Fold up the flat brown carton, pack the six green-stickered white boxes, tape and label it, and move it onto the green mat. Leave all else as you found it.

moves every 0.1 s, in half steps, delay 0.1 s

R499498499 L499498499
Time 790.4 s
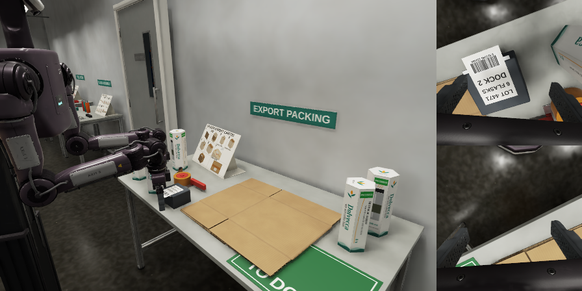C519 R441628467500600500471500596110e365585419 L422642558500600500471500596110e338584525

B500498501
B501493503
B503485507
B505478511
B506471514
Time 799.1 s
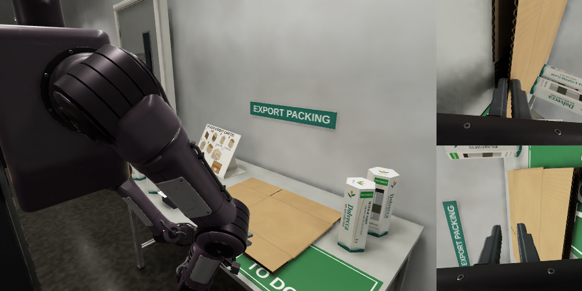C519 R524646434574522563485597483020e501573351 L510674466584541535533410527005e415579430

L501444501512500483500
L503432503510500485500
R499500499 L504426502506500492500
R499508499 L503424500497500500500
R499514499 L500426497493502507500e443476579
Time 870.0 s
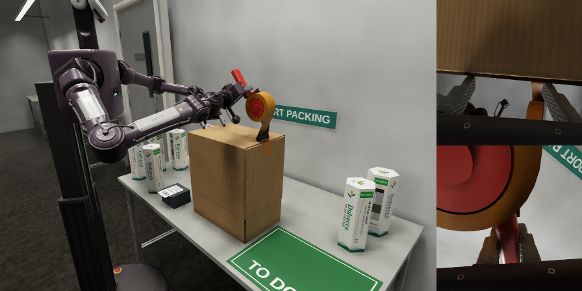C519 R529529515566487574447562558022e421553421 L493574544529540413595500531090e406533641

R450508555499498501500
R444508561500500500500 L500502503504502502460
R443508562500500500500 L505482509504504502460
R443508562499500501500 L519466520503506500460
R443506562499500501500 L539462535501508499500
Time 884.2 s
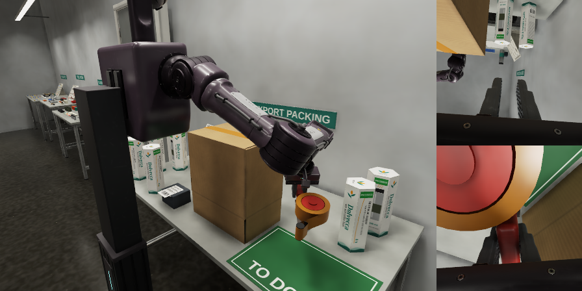C519 R572630463505595530401502511022e534547378 L530555577565542437569500572020e416517578

R492616477481514504500
R492616480481514504500
R492612483483512502500
R492602491489508500500
R494588497
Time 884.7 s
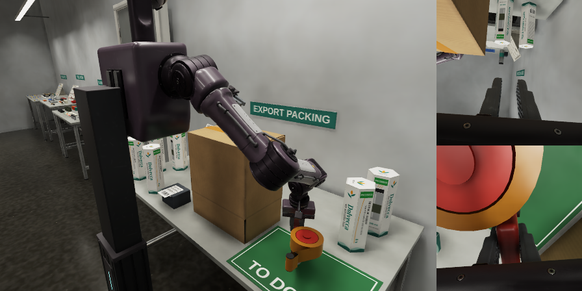C519 R570663458504599516402501522022e530561389 L530555577565542437569500572020e416517578

R497572500
R500558500
R499540499
R497526500499500501533
hold
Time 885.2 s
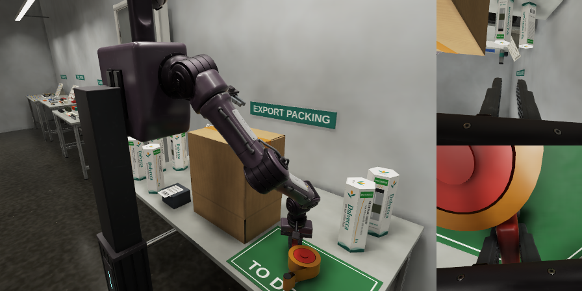C519 R570678458504599516402500522022e528566397 L530555577565542437569500572020e416517578

hold
R497496497
hold
hold
R497494500
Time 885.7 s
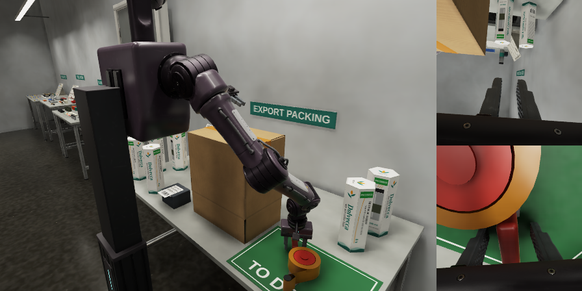C519 R570678458504599516402501522055e528567398 L529555577565542437569500572020e416517578

R497476500
R499452499
R500426497
R499408499
R499402499
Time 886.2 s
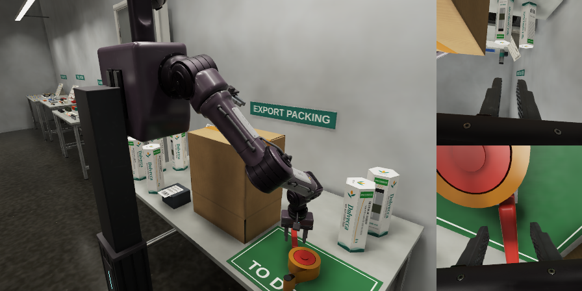C519 R570663458504599515402501522055e530561390 L530555577565542437569500572020e416517578

R499412499
R499448499
hold
R497498500
hold
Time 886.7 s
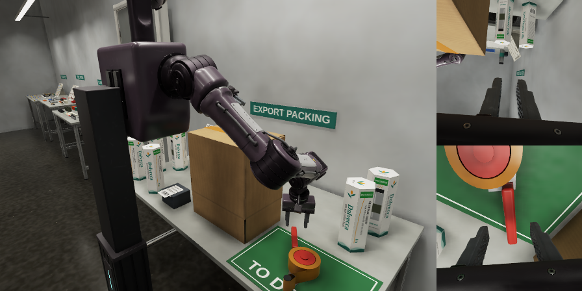C519 R570651458504599515402501522055e531557386 L530555577565542437569500572020e416517578

R496496501503498500540 L490502501500500500540
R490484512517492503540 L457520516500500500540
R484470524532486508540 L420544532500502500540
R479464528538482508540 L403556537500502500540
R479464528539480507540 L403560534500502500540
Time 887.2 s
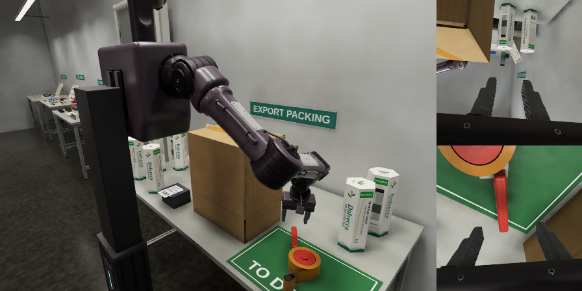C519 R567646462497594534401493512085e530554380 L516563582565542437570500571048e407518578

R481464526539476507500 L404566527500502500540
R484466524538474505500 L407568521500502500540
R484466524535474505500 L412572512500502500533
R482468522534472504500 L415576503
R481466521534470504500 L418582492500502500500
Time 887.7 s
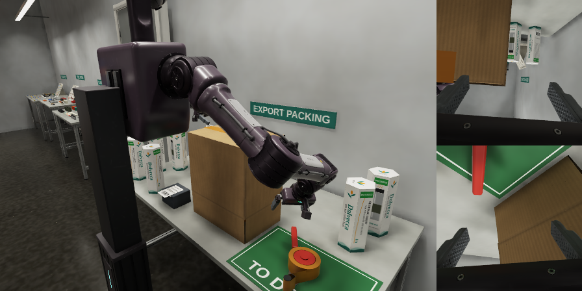C519 R563637470480576562402488484110e530552378 L491583588564542436571500571110e395521577

R480466519532468505500 L424586481
R480468519531466504500 L436590467500502500500
R480470519528466504500 L449592452
R478470518527466505500 L465592440501502501500
R480470516527464505500 L481590430501502501500
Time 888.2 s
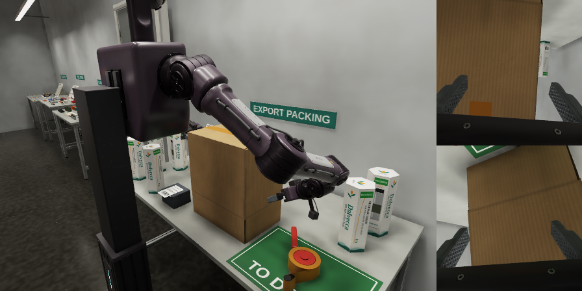C519 R557629475456556570413493451110e536553386 L475608577563542434572500569110e388529573

R480472516527464505500e549488575 L495584422500502500500
R481474515522468506500e551478578 L505574421500502500500
R490482507514480503500e534482553 L506544451
hold
hold
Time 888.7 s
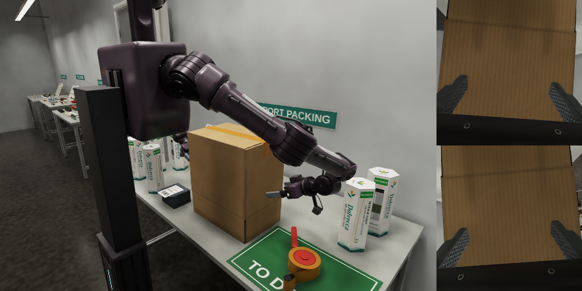C519 R555624479438542566427500432110e545549400 L476624563562542434573500568110e388536571

hold
L497498497
hold
R500500503
hold
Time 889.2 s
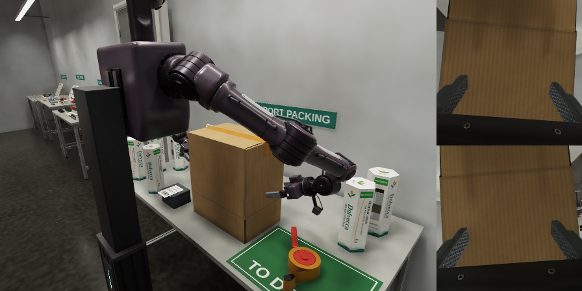C519 R554624479438542566427500432110e545550400 L476623563562542434573500568110e388536571

R497498500
hold
hold
R478510518e500506506 L515512478
R462522536e493514507 L532524459
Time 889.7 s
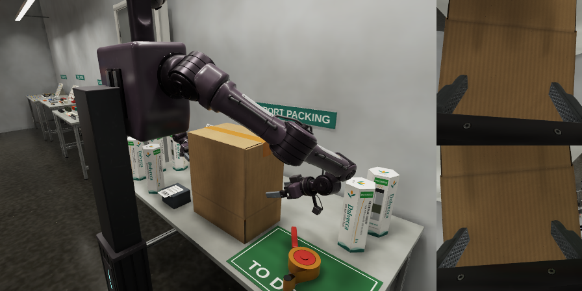C519 R553625480438542566427500432110e544550400 L477624561562542434573500568110e388537570

R459524536 L532522456
R470516526 L524516467
R475510518 L518510472
R481504515 L513504479
L507500487
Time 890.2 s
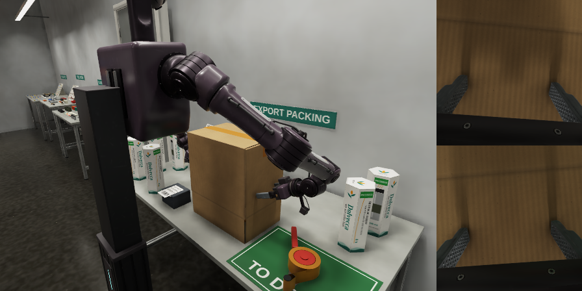C519 R546629487439543567426500433110e542554400 L483629553561543433574500568110e391541569

R486496505503496503500 L509496489497500497500
R486470508511496512500 L510470490489498488500
R486438508523496522500 L510438490478498477500
R484414507532496522500e513486505 L510412488474498470500
R481400507536496521500e512482492 L509398486477498467500
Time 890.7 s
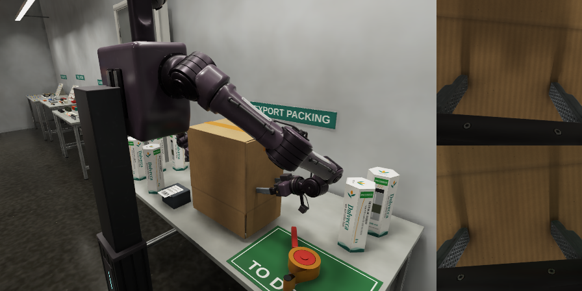C519 R546619488435526572426501433110e543552400 L483618553565525429574499567110e389541569

R481388507545494513500e509484492 L510388488484500457500
R483390508550492500500e509482489 L510390488496502449500
R484430507550492480500e510478490 L509428489516502447500
R484472507549494459500 L509472492534500446500
R487492507551496446500 L510492493547498442500
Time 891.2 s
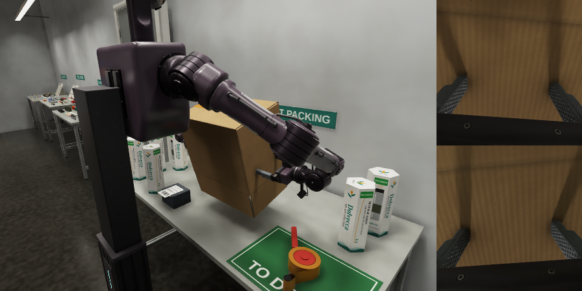C519 R545598488433501574431538438110e544547394 L484598552567501426569462562110e383538568

R486496505554496441500 L509494492553498439500
R486498505557496438500 L507492490556498437500
R484498504557496435500 L506494489556498434500
R486498505557496435500 L507492487556498434500
R487498504556496434500 L509492489554500435500
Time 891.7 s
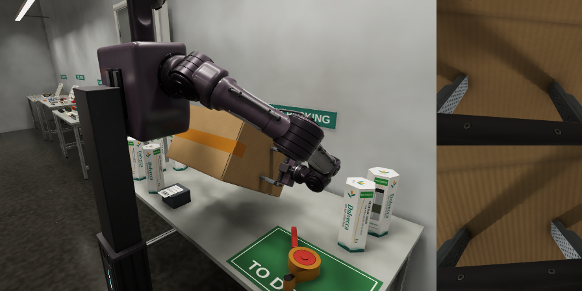C519 R545598488433499574472593476110e545543391 L484599553568502427528407524110e384536569

R489500505556498434500 L509492489554500435500e518498508
R490500507556498434500 L509492489554500435500
R490500507556500434500 L507492487556500434500
R490500507556500434500 L506492486556502434500
R489498505556500434500 L505492485554502435500
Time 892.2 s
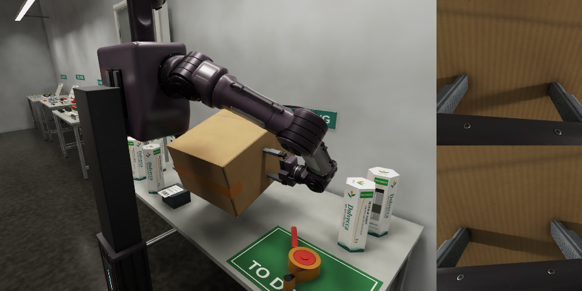C519 R545598488432498573530590531110e547539391 L484599553569502427469410469110e386534571

R490498507556502434500 L506492486554502435500
R491498508553504436500 L506494486553504439500
R491498508551504441500 L506494486550504442500
R493498510547502445500 L505494485545502446500
R493506510540502449500 L505502485542504455500
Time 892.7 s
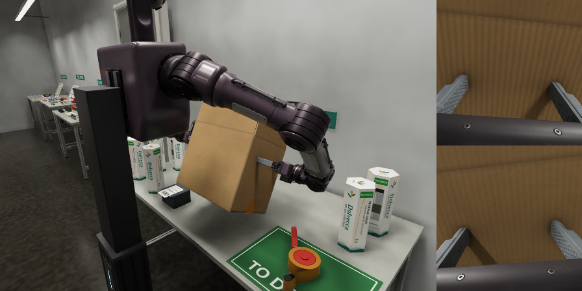C519 R545598488431499572567535565110e548537391 L484598553569501428432465435110e388533572

R493540507524500450500 L503538486545506472500
R493578507504500449500 L503576486548508490500
R495592510491500453500 L505590490544506506500
R495588510484502460500 L505586490538504514500
R493576507477504467500 L503576489533504521500e537486510
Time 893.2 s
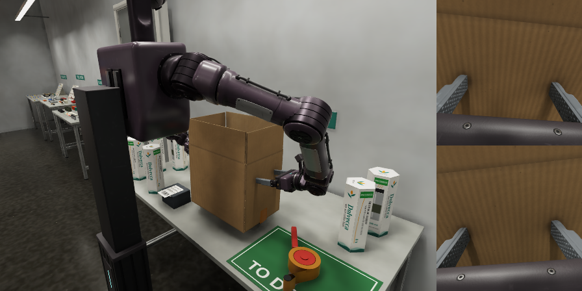C519 R545618487433525570572501569110e552534398 L484617554567526430428499431110e398530575

R491562505474504472500 L502560487528504523500e525488506
R490540507485504484500 L500538486517502515500e516500502
R493518507495504494500 L502518487e510510499
R503500497 L493500498e499506499
R518490481 L481486512e489496500
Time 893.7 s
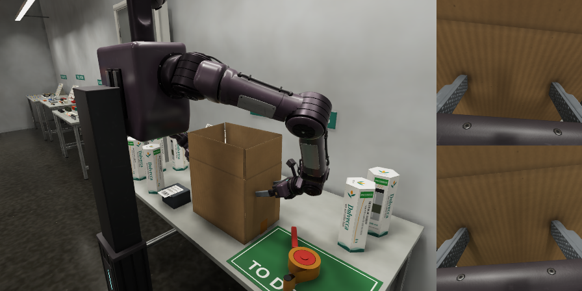C519 R545627487437542566572500569110e553533401 L483627554562542434427500431110e399529576

R537476460 L465474536
R544468450 L455470545
R528478465 L468478530
R507492487
hold
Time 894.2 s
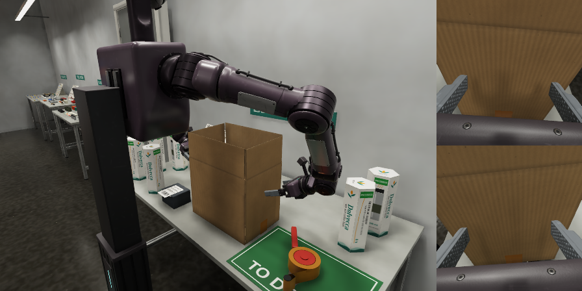C519 R553622478439542567574500568110e553528396 L475622561562542434427500431110e394524576

hold
hold
R499498499
L497498500
hold
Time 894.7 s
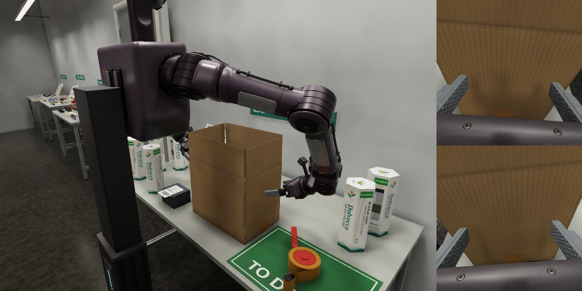C519 R553622479439542567574500568110e553528396 L476622562562542434427500432110e394525576

hold
hold
L458482517505492509500e451476491
L417462534511482517500e403452479
L401452538511480520500e392452467
L403450537511482520500
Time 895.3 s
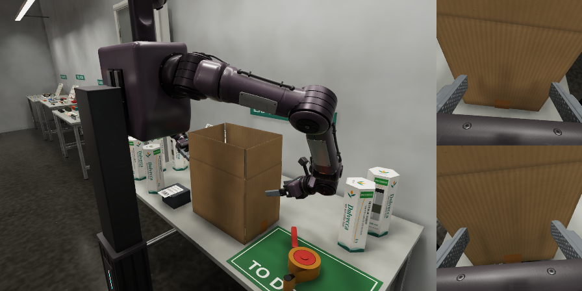C519 R554622479439542567574500568110e553528396 L465617567564550442434497425110e377517571

L406450537509482519500
L410448536509482516500
L410450536509484519500
L407450535509484519500
L406448537509482519500
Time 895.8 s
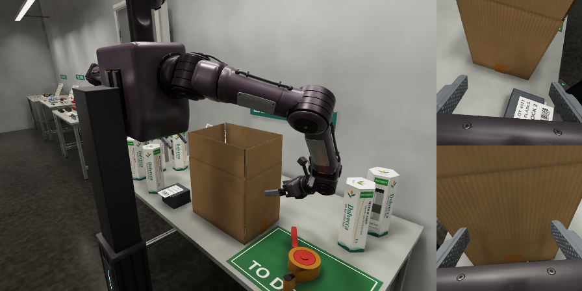C519 R553622479439542567574500568110e553529396 L439603577562566458448495415110e353512554

L403452537511480520500
L398458538512478522500
L398468541513476526500
L410498538516470532500
L428526532519466535500e481498465
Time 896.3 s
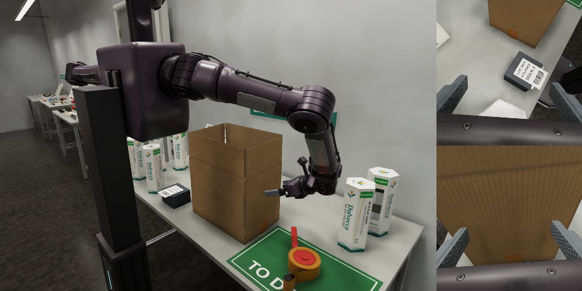C519 R553622479439542567574500568110e553529396 L412593588553582480469497405110e342508538

L460522519512478522500
L486506505504492507500
hold
hold
L499536499
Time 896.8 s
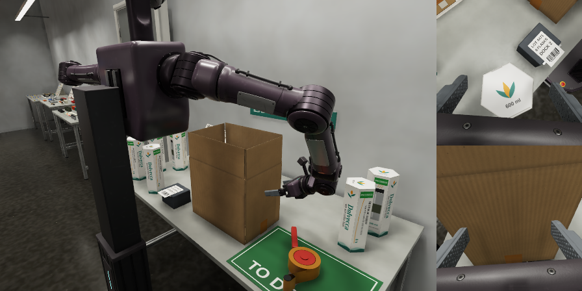C519 R553622479439542567574500568110e553528397 L405597591544590492482500402110e341509535

L496572498
L496584498e516510532
L497578500e519514529
L500564500e519506532
L497548497501498501460e516500526
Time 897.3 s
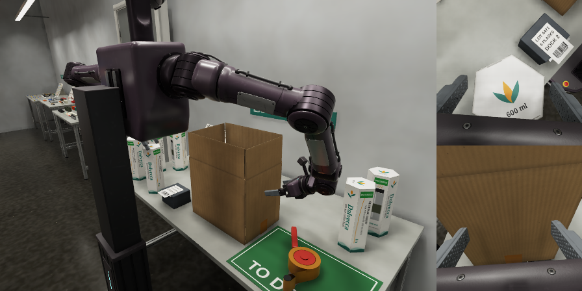C519 R553622479439542567574500568110e553529396 L405616592544590491482500402110e345510543

L497530497501498501460e514496520
L499514496500500500460e509496516
L500504497e507498510
L499500499503500500460e503500503
L499500499500500500490
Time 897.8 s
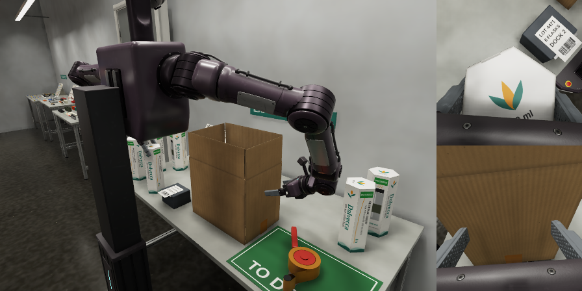C519 R553622479439542567574500568110e553528397 L405622591543590492482500402093e347510546

L500500500500500500490
L500500500501500501490
L499500499
L499494499
L499480499
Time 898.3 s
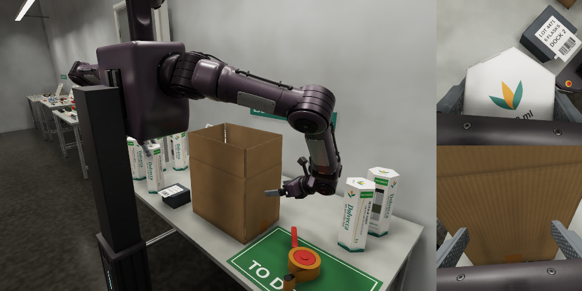C519 R553622479439542567574500568110e553528397 L405622591543590492482500402093e347509546

L500450500
L500430497
L499446496
L500476494
hold
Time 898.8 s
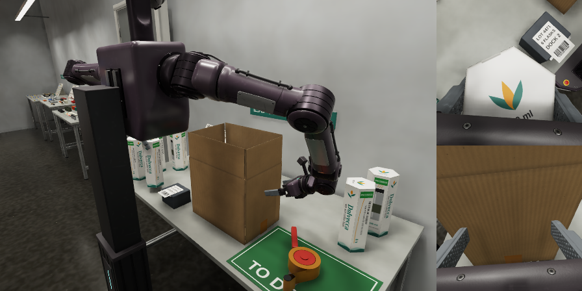C519 R553622479439542567574500568110e553528396 L404611591542590492482500402093e344507540

L500498500
hold
hold
L489464505520502484500
L484428515538502467500
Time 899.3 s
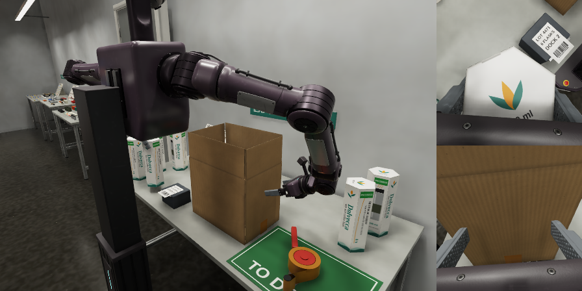C519 R553622479439542567574500568110e553528396 L405610592544589493482502402093e342507536

L515404516535498464500
L560392515522498465500e482510449
L584388517515500469500e490520471
L589390518511498473500e498520483
L586392515509498478500e500520494
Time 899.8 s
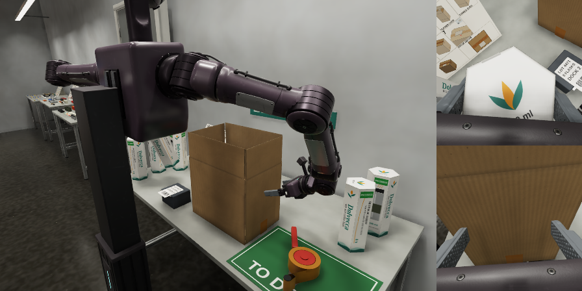C519 R553622479439542567574500568110e553529397 L416583597569570515489531406093e336509522

L580392507508498479500e500520500
L579392499506496483500e502518511
L581394495503494486500e508520523
L584394493502492487500
L587398490499492490500
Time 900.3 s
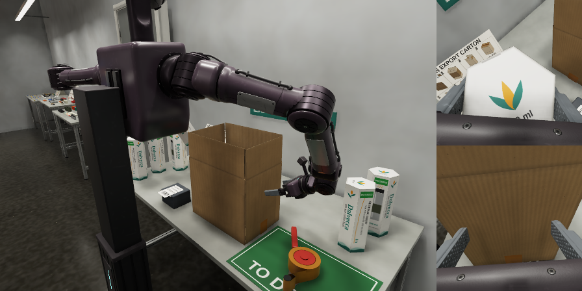C519 R553622479439542567574500568110e553528396 L439555599578559520498535407093e338513526

L587400484496490493500
L587402478495486494500e532504572
L587408470492482497500
L587410462489480497500
L588416450487478498500
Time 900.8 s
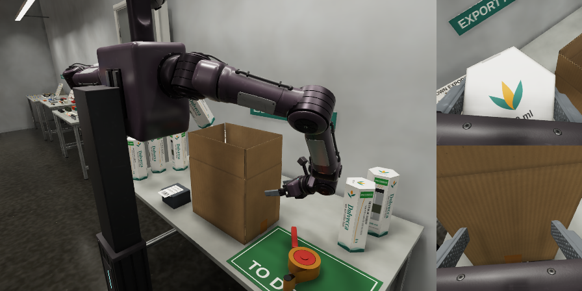C519 R553622479439542567574500568110e553528396 L464529594576560527511529405093e349511548

L587424440484476501500
L583436430480472502500
L577446424479472504500e635434582
L557464435483478502500e598424540
L535478450489482502500e558422509
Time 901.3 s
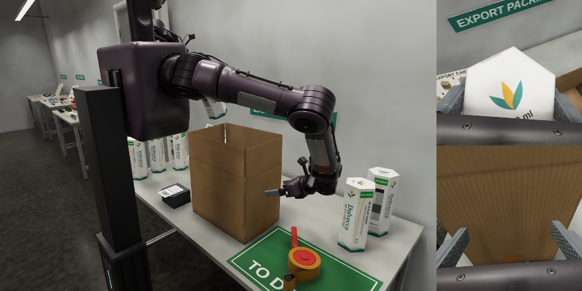C519 R554622479439542567574500568110e553528396 L487512577565569532533513407093e380495571

L521484455490484504500e542426498
L518484458491486503500e545432493
L530488441487482504500e563414482
L546490412480472511500e589382463
L551492391477468513500e601368435
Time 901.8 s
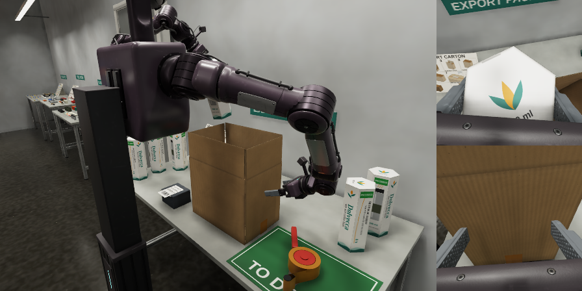C519 R553622479439542567574500568110e553528396 L495509563555576533549503413093e396470567

L547500381478466515500e593378412
L528502410486474511500e564418425
L507498461e528468465
Le506494495
hold
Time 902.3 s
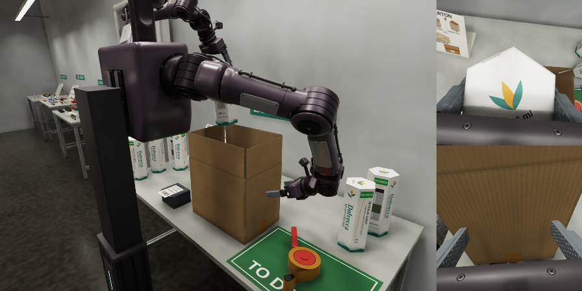C519 R554622478439542567574500568110e553528396 L505510541540586533566497425093e409452553

hold
hold
L502496493500500500500
L502496490
hold
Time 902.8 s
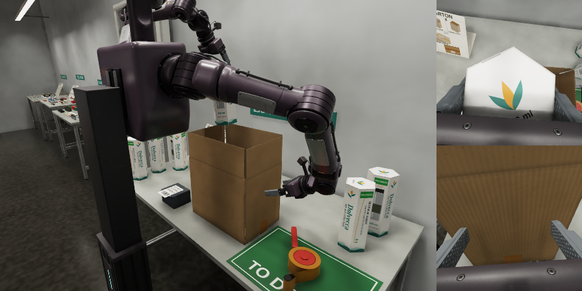C519 R554622479439542567574500568110e553528396 L505510543540586532566497425093e410452553

hold
hold
hold
L498530510497500503500e504500499
L504564521496500507500e513506505
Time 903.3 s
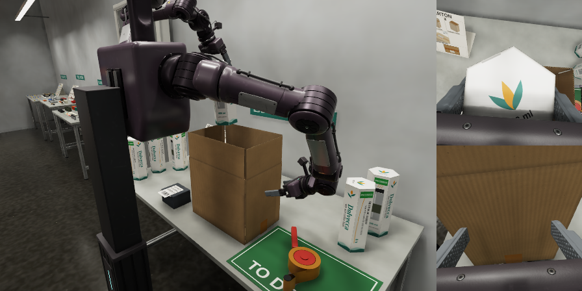C519 R553622479439542567574500568110e553528396 L505510543540586532566496425093e410452553

L509582533495500510500e526516516
L513584537497500508500e536524524
L513586537498500507500e539528524
L512584533498500507500e539528521
L508576520497500506500e536528518
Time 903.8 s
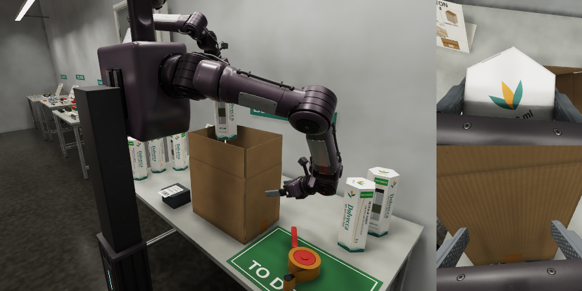C519 R554622479439542567574500568110e553528396 L509534552533590529566500425093e418459559

L504568510e536532521
L500564503e532534522
L497566500e529532516
L496580498e532534514
L494594500e539540515
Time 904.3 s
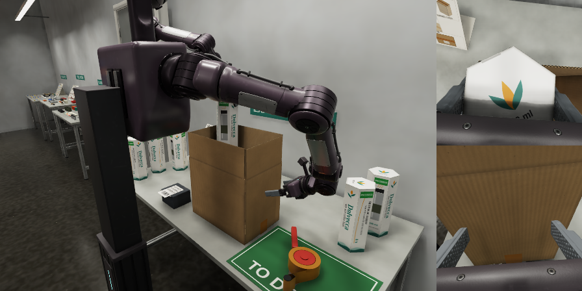C519 R553622479439542567574500568110e553528396 L511555554532590528567500425093e426467564

L494600500e542544515
L494604500e545548513
L496604498e545552510
L496602498e541566514
L496600498e531584521
